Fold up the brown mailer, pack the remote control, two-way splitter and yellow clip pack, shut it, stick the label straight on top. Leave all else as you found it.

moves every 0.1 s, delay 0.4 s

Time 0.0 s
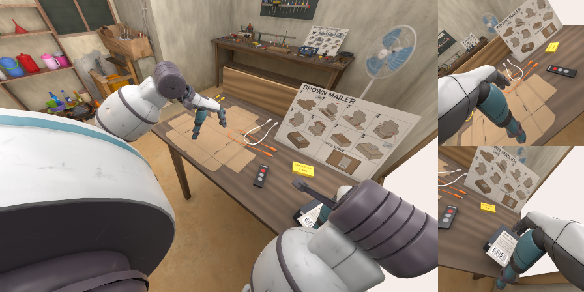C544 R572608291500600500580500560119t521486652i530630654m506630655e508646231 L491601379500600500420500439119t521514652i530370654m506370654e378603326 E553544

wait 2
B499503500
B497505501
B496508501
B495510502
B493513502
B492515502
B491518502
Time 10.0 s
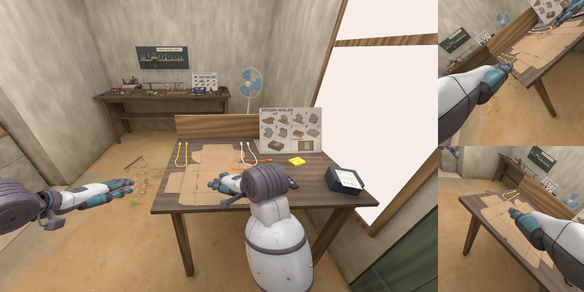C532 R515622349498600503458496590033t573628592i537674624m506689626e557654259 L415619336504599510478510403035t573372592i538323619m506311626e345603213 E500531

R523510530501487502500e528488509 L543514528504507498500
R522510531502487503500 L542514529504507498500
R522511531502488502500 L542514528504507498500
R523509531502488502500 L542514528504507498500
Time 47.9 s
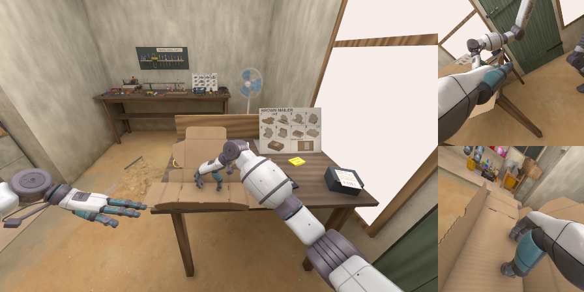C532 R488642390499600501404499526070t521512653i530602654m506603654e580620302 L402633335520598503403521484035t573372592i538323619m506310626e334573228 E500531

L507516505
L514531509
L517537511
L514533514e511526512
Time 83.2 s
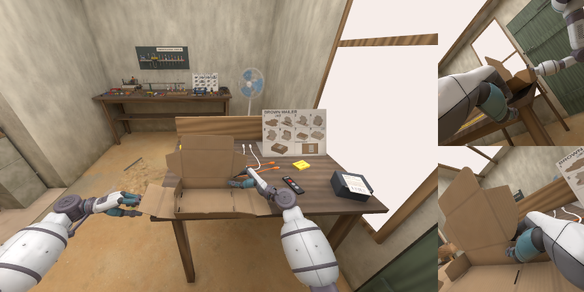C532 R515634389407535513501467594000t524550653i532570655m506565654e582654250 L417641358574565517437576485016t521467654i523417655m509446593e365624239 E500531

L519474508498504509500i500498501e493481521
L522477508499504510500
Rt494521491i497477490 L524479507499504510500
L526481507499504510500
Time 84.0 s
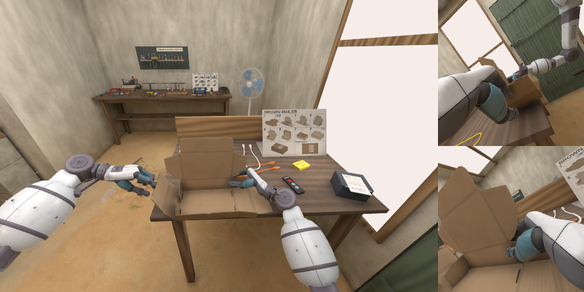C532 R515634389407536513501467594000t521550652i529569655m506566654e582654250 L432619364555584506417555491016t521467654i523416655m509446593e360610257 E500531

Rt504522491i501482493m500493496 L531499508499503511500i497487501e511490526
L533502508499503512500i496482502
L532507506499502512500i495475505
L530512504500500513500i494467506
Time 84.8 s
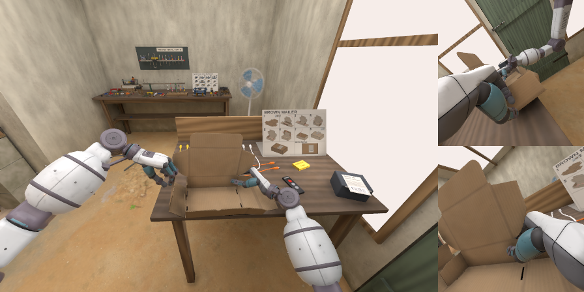C532 R517634390408536513501467594000t522554651i529572656m506568654e584654250 L452617369525597501403525500013t521467654i523421654m509446593e367603276 E500531

L504512499500500509500i500504500
L504514499500500507500i501512500
L502513499499500505500i501518500
Li502521499
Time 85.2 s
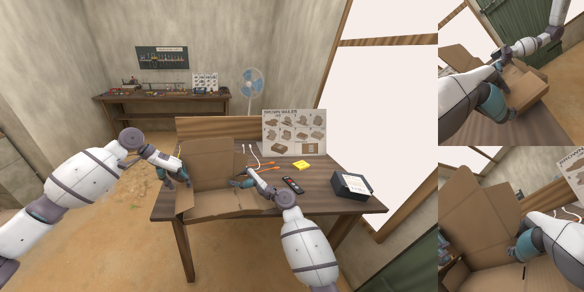C532 R515634389408536513500467594000t522554651i529572656m506568654e582654250 L457622370509600501400509499028t521467654i520392656m509446593e370601282 E500531

L497507499i503523499
Li503524498
Li503522497
Li502519497
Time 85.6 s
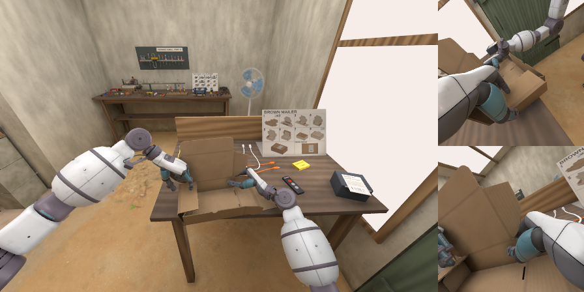C532 R515634389408536513500467594000t522554651i529572656m506568654e582654250 L458623370505600500400505499025t521467654i520399656m509446593e372601283 E500531

Li502514497
hold
Li500504499
Li499497501
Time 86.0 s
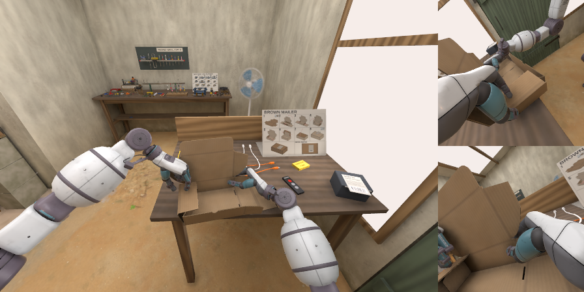C532 R515634390408536513500467594000t522554651i529572656m506568654e582654250 L458624369505600500400505499014t521467654i523419654m509446593e372601283 E500531

Li498492503
Ri500481492m501493496 Li498489504
Rt501509497i500491497m500496499 Li497486504
Rt500499500i501500500m499500500 L500504501i497485503
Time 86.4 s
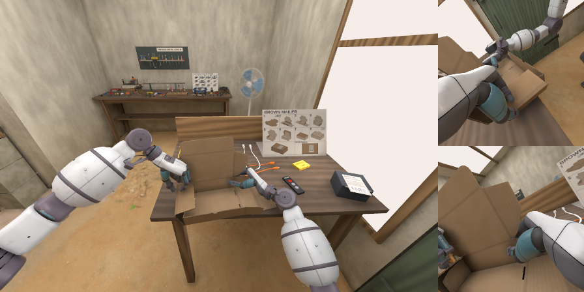C532 R515634390408536513500467594000t522554651i529572656m506568654e582654250 L458624369504600500400504499009t521467654i525431651m509446593e372601283 E500531

Ri500501500m500501500 Li497485503
L499505500i497487502
R504499502498498500500t500500499i499500500m501501500 Li498490502
R512497504493496500500t500499500i500501500m500501500 L499504500i498493501
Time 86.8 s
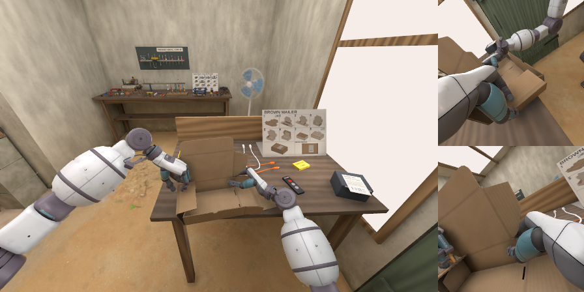C532 R515634390408536513500467594000t522553651i529573656m505569655e582654250 L458624369504600500400504499012t521467654i524423653m509446593e372601284 E500531

R518495507490494499500t500495500i500505499m500505499
R519496507490493499500t500488501i501507498m500508499 Li499498500
R518496507490493499500t500485502i501510498m500511500
R518496506489494499500t500485502i502511499m500511501 Li499499500
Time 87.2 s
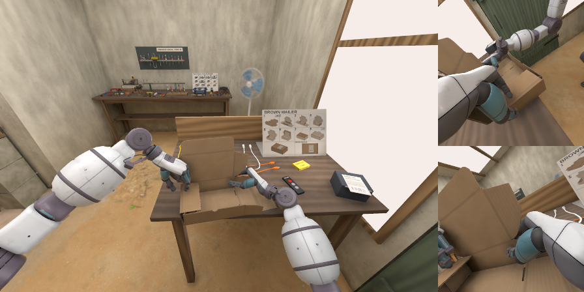C532 R517633390407536509498471596001t522551651i528575656m506570655e585653253 L458624369504600500400504499018t521467654i522413656m509446593e372601283 E500531

R521493507489494499500t500486501i501509500m500511500 Li499500500
R526492508490494499500t500489500i500506501m500509500 Li500501500
R534489509493495499500 L499504500
R540484509i500501500 Li500502499
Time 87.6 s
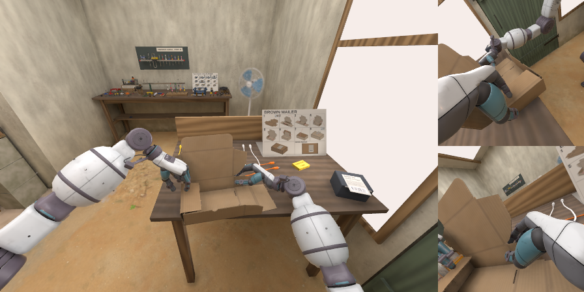C532 R525632392408538494488486598027t522536653i530585654m506582654e593646262 L458624369504600500400504499018t521467654i522413656m509446593e372601283 E500531

R538481499498499499500 Li500502499
R529481484 Li500503499
R515484468498500499500
R500488457 Li500502500
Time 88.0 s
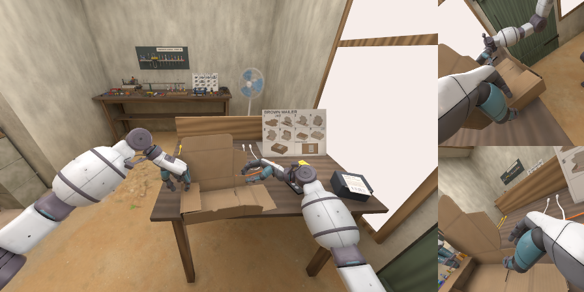C532 R539626395409537483481497598045t521526653i530591655m506591654e602638269 L458624369504600500400504499017t521467654i522414655m509446593e372601283 E500531

R488493453498500500500
R481498454
R476501456
R475502458 Li499500501
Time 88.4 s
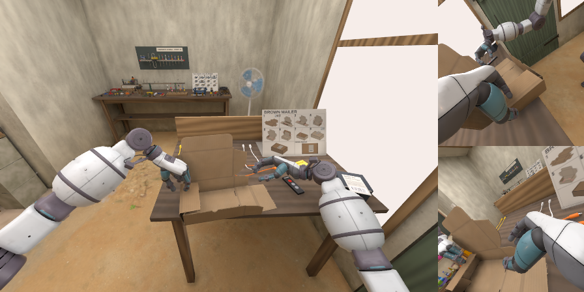C532 R546619383409538483481499598045t521525653i530591654m506591654e611638260 L458624369504600500400504499016t521467654i523417654m509446593e372601283 E500531

R476506464
R478513471
R480520482 Li499499500
R483524492
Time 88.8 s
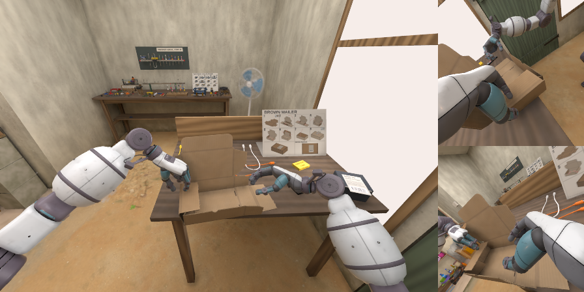C532 R537619363409538483482500598045t521525653i530591654m506591654e613644244 L458624369504600500400504499015t521467654i523418654m509446593e372601284 E500531

R485526497 Li499498500
R486526498
R489519498
R495509500
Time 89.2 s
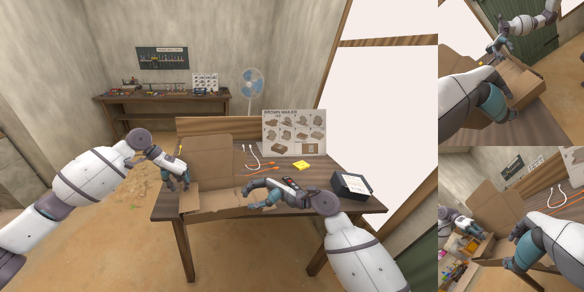C532 R528626354409538482481500598045t521525653i530591654m506591654e610648235 L458624369504600500400504499015t521467654i523418655m509446593e372601284 E500531

Li499498501
hold
Li499497500
R500500500 Li499497500
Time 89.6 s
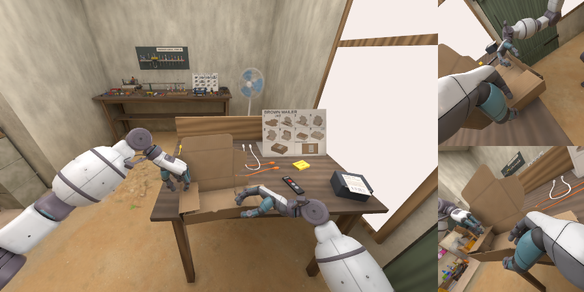C532 R524634353409537482481501598045t521525653i530591654m506591654e607650233 L458624369504600500400504499015t521467654i523418655m509446593e372601284 E500531

Rt500502500i500499500m500498500
Rt500505500i500496500m500495500
Rm500495500
Rt500504500i500496500m500495500 Li499497501
Rt500503500i500496500m500495500
Rt500503500i500496500m500495500
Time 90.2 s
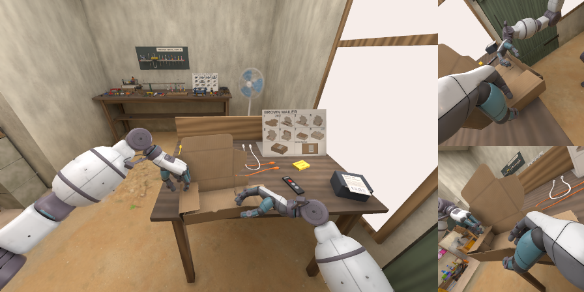C532 R524634353409538482481500598039t522528653i530589654m506588654e607650233 L458624369504600500400504499016t521467654i523417655m509446593e372601284 E500531

Rt500503500i500496500m500495500 Li499497500
Rt500504500i500496500m500495500
Rt500504500i500496500m500495500
Rt500504500i500496500m500495500
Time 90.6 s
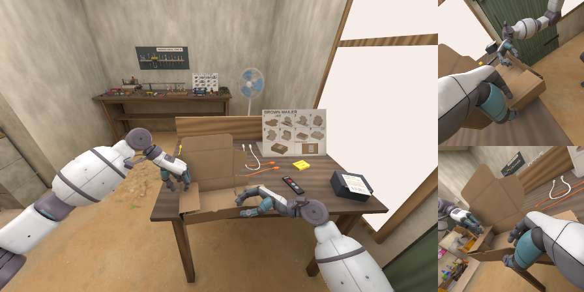C532 R524634353409538482481500598031t522532653i530584654m506582654e607650233 L458624369504600500400504499016t521467654i523417655m509446593e372601284 E500531

Rt499504500i500496500m500495500
Rt499504500i500496500m500495500
Rt500504500i500496500m500495500
Rt500504500i500496500m500495500
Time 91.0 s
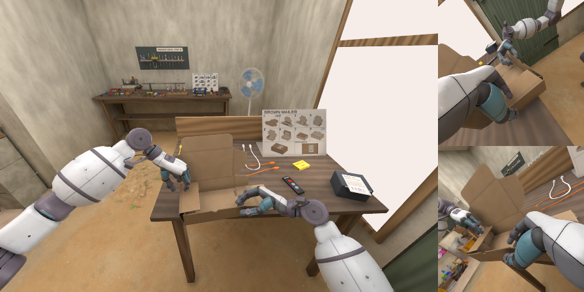C532 R524634353409538482481501598021t522536653i530579654m506576655e607650233 L458624369504600500400504499016t521467654i523416655m509446593e372601284 E500531

Rt500499500i500496500m500495500
Rt500499500i500496500m500495500
Ri500495500
Ri500495500
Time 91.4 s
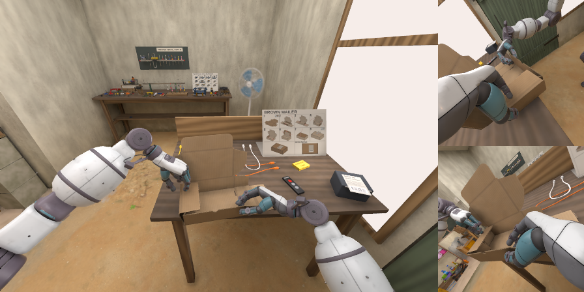C532 R524634353409538482481501598011t521540653i530574654m506569655e607650233 L458624369504600500400504499016t521467654i523416655m509446593e372601284 E500531

Ri500495500 Li499498501
Rt500502500i500498500m500499500
Rt501509498i500496498m500497499
Rt500503500i500498500m500499500
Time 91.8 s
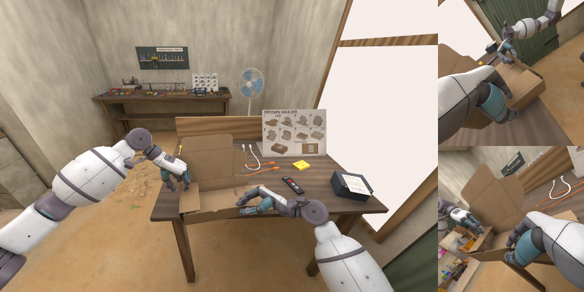C532 R524634353409538482481501598007t521539653i530568655m506565655e607650233 L458624369504600500400504499016t521467654i523416655m509446593e372601283 E500531

Rt500506499i500497499m500498499 Li499499500
Rt501514496i499492497m500494497
Rt503524491i499487494m501491495
Rt503524491i499487494
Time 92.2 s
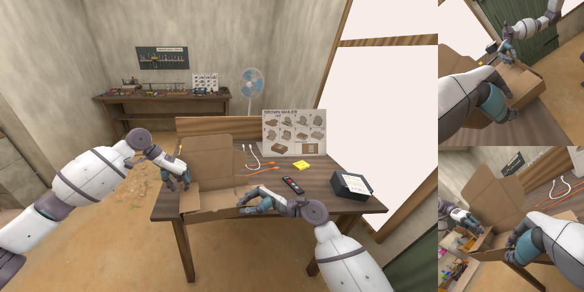C532 R524634353409538482481500598002t521542653i530565654m506564655e607650233 L458624369504600500400504499016t521467654i523416655m509446593e372601284 E500531

Ri500487494m501490495
hold
hold
R500500501 Li499500500
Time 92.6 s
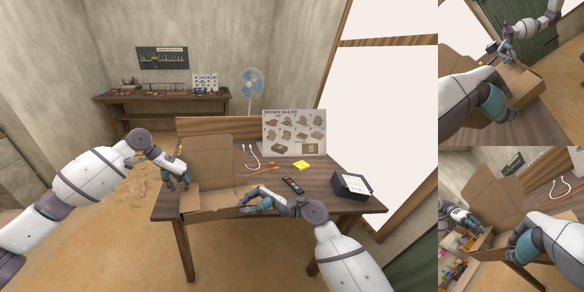C532 R524634353409538482481500598000t521545652i529562653m506564654e607650232 L458624369504600500400504499016t521467654i523416655m509446593e372601283 E500531

hold
R501500501
hold
R500500501
Li500501500
R500500501498500500500 L500501499i500501499
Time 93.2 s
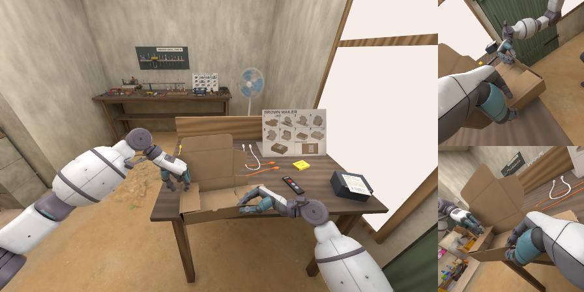C532 R524634353409538482481500598000t522545653i531562653m506564654e607650233 L458624369504600500400504499016t521467654i523416655m509446593e372601283 E500531

R500500501496500499500 L502497498500499501500
R500500501494500499500 L504496495500496501500
R500500500493500499500 L506497491500494501500
R500500499494500499500 L508499489500494501500i499497501
R500500500494500499500 L509499489500494501500
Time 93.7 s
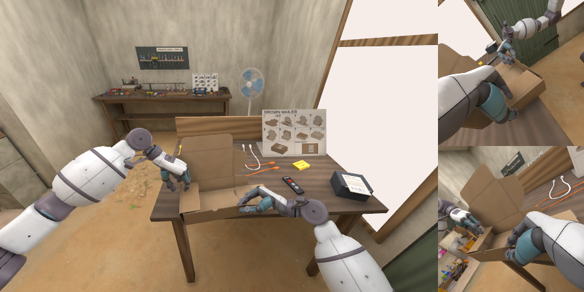C532 R524634354409537482481502598000t522545653i531562653m506564654e608649233 L458624369504600500400504499015t521467654i523418654m509446593e372600283 E500531

R500501500495500499500 L509500490499493501500
L508500490499493501500
L506500493500495501500
Ri498488495m501489494 Li499498501
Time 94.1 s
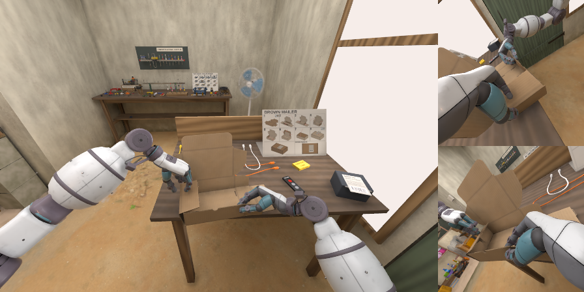C532 R524634353410537478481511598000t522545653i531562653m506564654e609648236 L461622366502600500400502490015t521467654i523418654m509446593e370601281 E500531

R500500501 L500505499
L500512500500500499500e497502496
L500517500500500498500
L499519500
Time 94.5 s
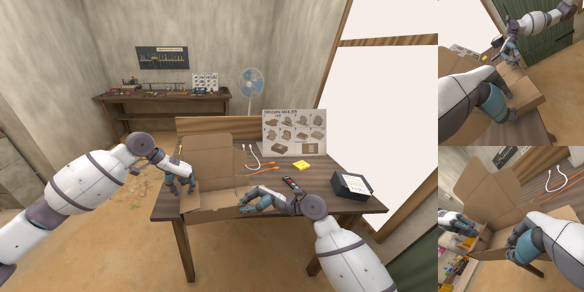C532 R524634353410537477481514597000t522544653i531561653m506564654e610648236 L464622362500600500402500482016t521467654i523417655m509446593e369601280 E500531

L498524500i500499500
L498528500499500504500
L500515501
Li500501500
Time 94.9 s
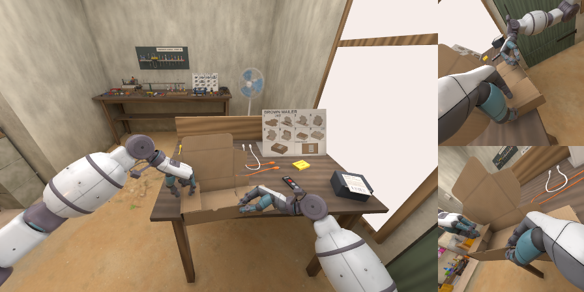C532 R524634354410537477481514597000t521544653i529561653m505564654e610648237 L464623362504600501402504482016t521467654i523416655m509446593e368602278 E500531

hold
Li500502499
hold
L499505500
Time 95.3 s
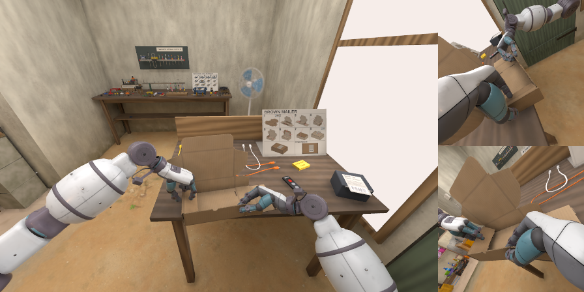C532 R524634353410537477481514597000t521544653i529561653m505564654e610648236 L464631362501600500402501482017t521467654i523415655m509446593e368604277 E500531

L499510499
L499514498499501501500i500503500
L499515497
L499511498
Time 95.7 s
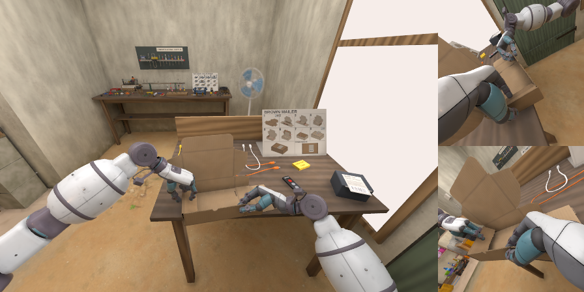C532 R524634353410537477481514597000t521544653i529561653m505564654e610648236 L464631362501600500402501482016t521467654i523415654m509446593e369604277 E500531

L498507499
hold
hold
L498504499t500497500i500501500
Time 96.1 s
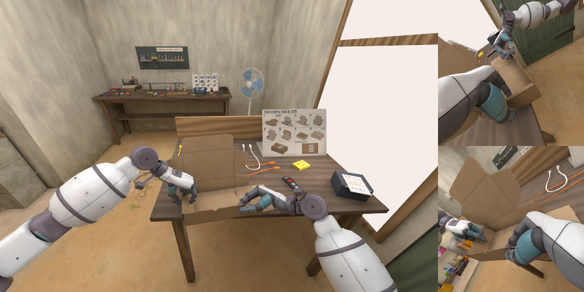C532 R524634354410537477481514597000t521544653i529561653m505564654e610648236 L464635361500600500402500482016t521467654i523416655m509445591e369605276 E500531

L498503499t500494500i500499500
L497501500t500494500
L497500500t500494500
L498499500t500495500
L498498500t500495500i500501500
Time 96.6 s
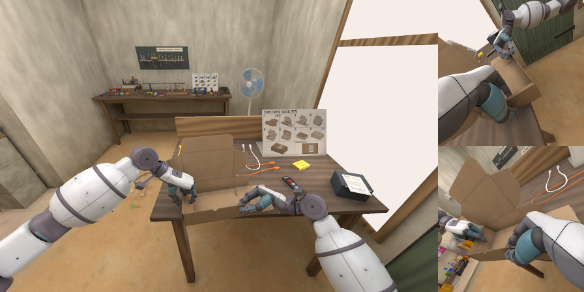C532 R524634354410537477481514597000t521544653i529561653m505564654e610648236 L464635361500600500402500482014t522465654i523416655m509445591e369605276 E500531

L498497500t500495500
L498497500t500494500
L499498500501500498500t500495498i501508498
L499499500501500496500t501487495i502518496m500500496
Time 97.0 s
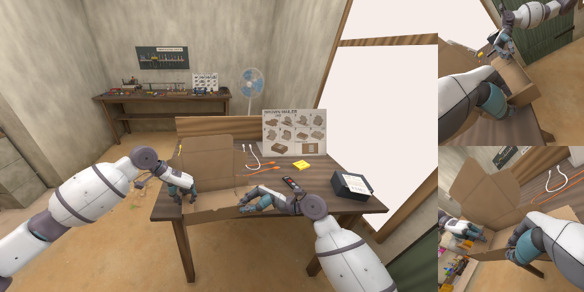C532 R524634353410537477481514597000t521544653i529561653m505564654e610648236 L464634361500600500402500482009t522458654i522412655m509445593e369605276 E500531

L498499500501500496500t502478491i504526493
L499499500501500495500t502477491i504525493m500500496
L500500500500500495500t502478491m500500496
Rt502524491i500489495m502488494 L499500500500500495500m500500496
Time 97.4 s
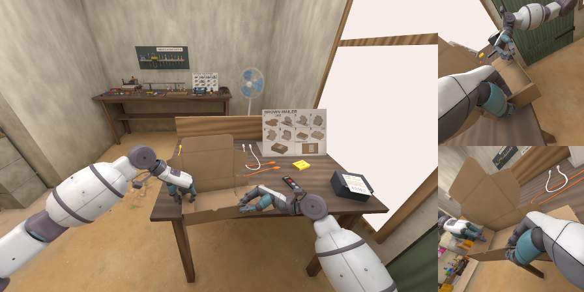C532 R524634353410537477481514597000t521544653i529561653m505564654e610648236 L463633361503600500402503482004t522454653i523416654m509445592e368605275 E500531

L499499500501500496500m500500496
L499500499501500496500m500500496
L499500499501500495500
L499500500501500495500m500500496
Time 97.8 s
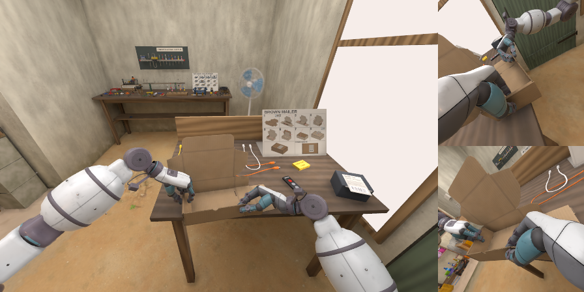C532 R524634353410537477481514597000t521544653i529561653m507564655e610648236 L463633361511599502402511482000t522452652i523419654m509445586e367606272 E500531

L499499500501500495500
L500500500500500495500
L500500500501500495500t503481492m500499498
L500499500501500495500
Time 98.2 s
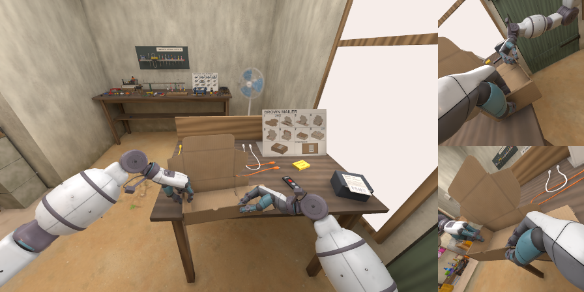C532 R525634354410537477481514597000t521544653i529561653m508564655e610647236 L462633361517598503403517482000t522451652i523418654m509445581e366608269 E500531

L500500499501500495500
L499500500501500495500
L499499500501501495500
L500500500501501495500
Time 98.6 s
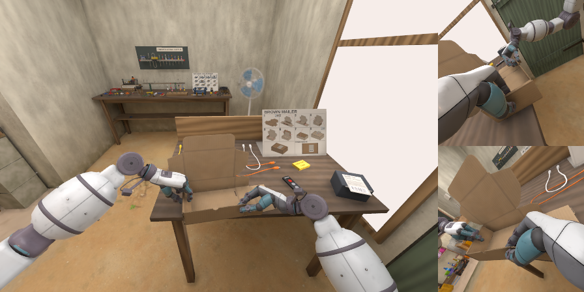C532 R525634353410537477481514597000t521544653i529561653m508564655e610647236 L462633361523597504404523482000t522451651i523418655m509444579e365610266 E500531

L500500500500500495500
L500500500500500495500
L500499500
hold
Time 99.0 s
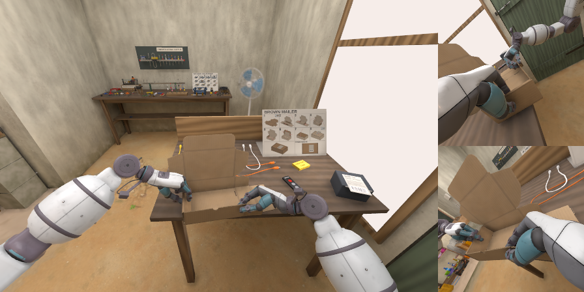C532 R525634353410537477481514597000t521544653i529561653m508564655e610647236 L462633361530595505406530483000t522450651i523418655m509444579e365611264 E500531

hold
Rt503524491i500490495m499488493 L501500499500500501500t502491497i502512497
L502499500500500504500t500499500i500500501
L502499500499500505500t500501500i500499500
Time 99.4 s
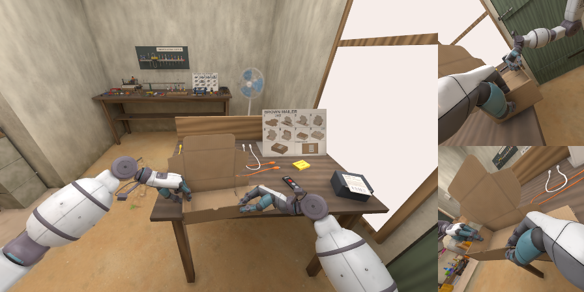C532 R525633354410537477481514597000t521544653i529561653m508564655e610647236 L462632361533594506407533483000t522450651i523418655m509444579e365612263 E500531

L502499500499500505500
L502500500499500506500t500499499i500500499
L501500500499500506500
L501499501499500506500
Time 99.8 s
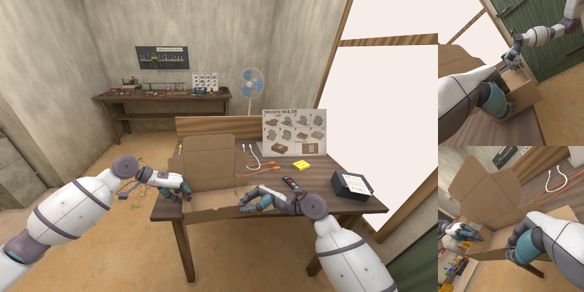C532 R524634354410537477481514597000t521544653i530561653m505564654e610648236 L462632361528596505406529483003t522453652i523416656m509444579e365611264 E500531

L501500501499500506500
L501500500499500506500t501496498i501504499
L501499500499500506500i500504499
L501500500499500505500e501492509
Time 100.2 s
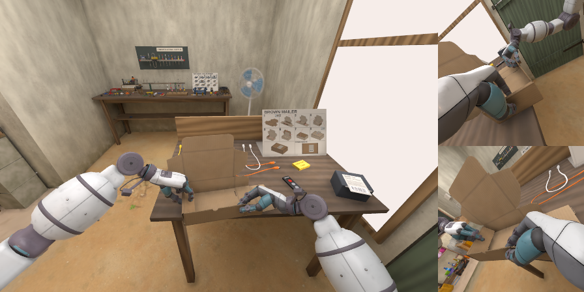C532 R524634353410537477481514597000t521544653i530561653m505564654e610648236 L463632361520598504404520483006t521455652i522413655m509444579e366609268 E500531

L501500501499500505500t500504501i500502499m500501514
L501500501499500506500t500502501i501504500m500502513
L502500500499500506500t500498500i501507499m500500506
L501500500499500506500t501492498i502512498m500500496
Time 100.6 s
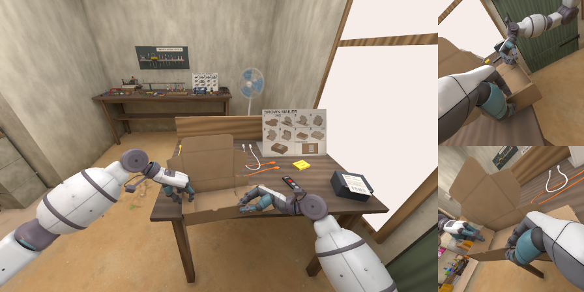C532 R524634353410537477481514597000t521544653i530561653m505564654e610648236 L463633361511599502402511482005t522454651i522414655m509444579e366606271 E500531

L501500500499500505500t501494498i501509498m500500496
L501500501500500503500m500500496
Lt500498500i500503499m500500496
L500500500t500499500i500502500
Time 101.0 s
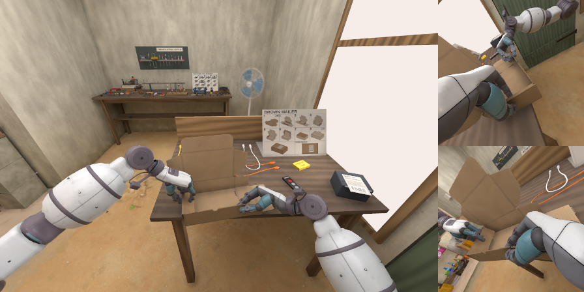C532 R524634353410537477481514597000t521544653i530561653m505564654e610648236 L463633361502600500402502482002t522454652i523418654m509446587e367604275 E500531

Lt500499500i500501500m500499497
Lt500500501i500501500m500499499
Lt500501501i500501500m500500501
Lt500498499i500503499m500501504
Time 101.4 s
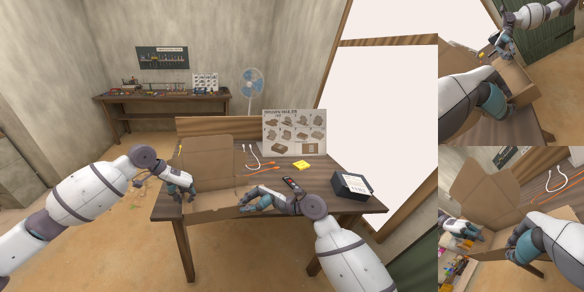C532 R524634354410537477481514597000t521544653i530561653m505564654e610648236 L463633361500600500402500482003t522455652i523418654m509446583e368604276 E500531

Lt501489496i502511497
Lt502484494i503517495m500499500
Lt501485495m500499498
Lt501485495m500499497
